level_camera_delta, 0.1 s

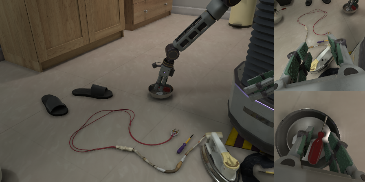R 122 711 1326, -26 96 9, 34 0 94, 39. L 377 408 727, -65 64 40, 51 0 86, 52. Camera 756, -1 49 87, 100 2 0

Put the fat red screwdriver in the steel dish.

R500498500
